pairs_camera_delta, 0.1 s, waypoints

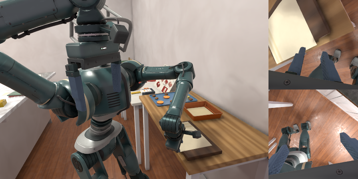R -79 13 367, 5 94 33, -52 31 -79, 110. L 204 256 715, 34 63 70, -43 77 -47, 34. Base. Camera 563, -5 -94 -33

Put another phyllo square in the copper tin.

R: position x=+0 y=+0 z=+0 | L: position x=+17 y=+26 z=+30 rotation rx=-0.1 ry=+0.1 rz=+0.1 | base forward=+0 left=+0 turn_left=+0.0
